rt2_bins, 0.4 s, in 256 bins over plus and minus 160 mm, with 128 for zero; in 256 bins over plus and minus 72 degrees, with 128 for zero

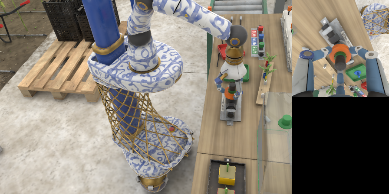R 529 -37 87, 0 0 -100, -75 66 0, 50, tips 0 -32 146, 27 17 146, -30 17 146. Base. Camera 841 -833 886, -51 52 -68, 80 59 -15

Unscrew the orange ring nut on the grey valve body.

0 128 128 128 128 129 211 189 128 106 139 154 144 146 101 145 147 128 128 128
